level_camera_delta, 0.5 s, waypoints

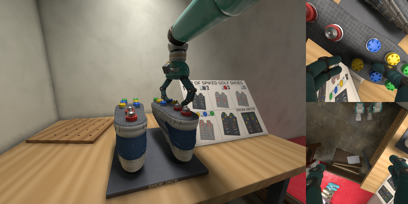R 325 -90 12, 0 100 0, -69 0 72, 126, tips 0 -75 146, 12 74 147, -12 74 147. L 87 76 386, 0 100 0, -73 0 68, 59, tips 0 39 137, 12 -38 138, -12 -38 139. Base. Head 46 11. Camera 256, 0 19 98, 100 0 0

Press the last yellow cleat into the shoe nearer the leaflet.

L500495500500500500501t500500500i500500500m500500500 B500500500
